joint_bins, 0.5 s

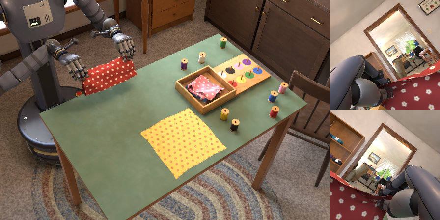R joints 51 21 -75 126 -29 -87 72, 516 15 167, 79 11 -61, 60 7 79, 0, tips 14 41 125, 25 48 125, 5 50 126, -12 47 122, -28 49 110. L joints 1 25 0 137 11 -46 18, 519 227 168, 78 -11 -61, -60 9 -79, 0, tips 16 -41 125, 23 -51 126, 3 -49 126, -12 -47 122, -28 -49 110. Torso joints 640. Base. Camera 1648 -442 1310, -51 42 -75, 59 80 4

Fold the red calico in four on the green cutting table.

136 152 152 126 170 149 121 0 128 128 128 128 128 128 128 128 128 128 128 128 128 128 128 172 109 98 111 111 89 127 0 128 128 128 128 128 128 128 128 128 128 128 128 128 128 128 128 128 128 128
